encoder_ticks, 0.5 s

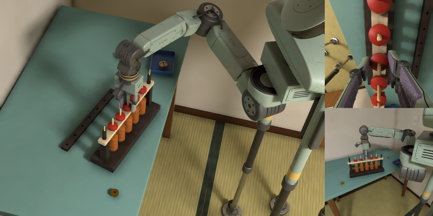R joints 76 103 -79 110 -74 96 -14, 653 -148 917, 0 0 -100, 76 -65 0, 33. Torso joints 610. Base. Camera 886 1045 2300, -19 -63 -75, -98 21 7
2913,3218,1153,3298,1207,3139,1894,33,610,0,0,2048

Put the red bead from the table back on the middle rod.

2913,3219,1154,3297,1208,3140,1894,46,610,0,0,2048
